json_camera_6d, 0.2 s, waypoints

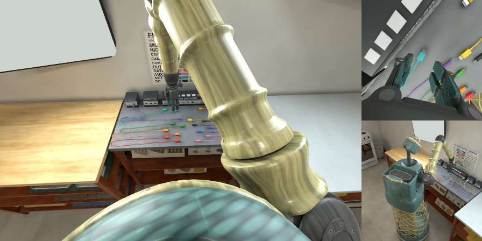R -50 -101 926, 0 66 75, 49 66 -57, 50. Base. Head -24 49. Camera 702, 0 -66 -75
{"arm": {"position": [-0.050, -0.101, 0.926], "rotation": [0.872, -0.369, 0.322, 0.490, 0.655, -0.575], "gripper": 0.050}, "base": [0.000, 0.000, 0.000], "head": [-0.415, 0.851]}

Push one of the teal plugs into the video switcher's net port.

{"arm": {"position": [-0.056, -0.104, 0.929], "rotation": [0.925, -0.289, 0.247, 0.380, 0.700, -0.604], "gripper": 0.050}, "base": [0.000, 0.000, 0.000], "head": [-0.415, 0.851]}
